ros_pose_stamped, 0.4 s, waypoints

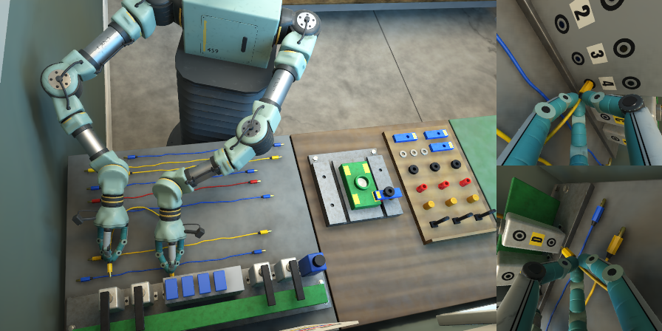R 734 -225 43, 84 10 -53, -52 -6 -85, 0, tips 0 -9 145, 8 1 150, -7 0 149. L 741 -48 44, 81 16 -56, 51 27 82, 1, tips 0 12 143, 3 -6 149, -4 -4 149. Base. Camera 906 54 1134, -44 6 -90, -13 98 13
right_pose: {position: {x: 0.7339, y: -0.2249, z: 0.0434}, orientation: {x: -0.652, y: 0.581, z: -0.323, w: 0.364}}
right_gripper: {position: 0.0004}
right_thumb: {thumb_x: 0.0000, thumb_y: -0.0094, thumb_z: 0.1452}
right_index: {index_x: 0.0080, index_y: 0.0013, index_z: 0.1497}
right_middle: {middle_x: -0.0071, middle_y: 0.0004, middle_z: 0.1490}
left_pose: {position: {x: 0.7411, y: -0.0483, z: 0.0442}, orientation: {x: 0.503, y: 0.726, z: 0.336, w: 0.327}}
left_gripper: {position: 0.0009}
left_thumb: {thumb_x: 0.0000, thumb_y: 0.0124, thumb_z: 0.1428}
left_index: {index_x: 0.0032, index_y: -0.0064, index_z: 0.1490}
left_middle: {middle_x: -0.0044, middle_y: -0.0035, middle_z: 0.1487}
base: {forward: 0.0000, left: 0.0000, turn_left: 0.000}

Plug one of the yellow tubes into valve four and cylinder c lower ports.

right_pose: {position: {x: 0.7345, y: -0.2248, z: 0.0432}, orientation: {x: -0.653, y: 0.583, z: -0.321, w: 0.362}}
right_gripper: {position: 0.0000}
right_thumb: {thumb_x: 0.0000, thumb_y: -0.0072, thumb_z: 0.1437}
right_index: {index_x: -0.0072, index_y: -0.0038, index_z: 0.1412}
right_middle: {middle_x: 0.0062, middle_y: -0.0038, middle_z: 0.1415}
left_pose: {position: {x: 0.7360, y: -0.0490, z: 0.0401}, orientation: {x: 0.500, y: 0.728, z: 0.340, w: 0.324}}
left_gripper: {position: 0.0171}
left_thumb: {thumb_x: 0.0000, thumb_y: 0.0058, thumb_z: 0.1402}
left_index: {index_x: -0.0189, index_y: 0.0110, index_z: 0.1314}
left_middle: {middle_x: 0.0182, middle_y: 0.0107, middle_z: 0.1314}
base: {forward: 0.0001, left: -0.0006, turn_left: 0.000}
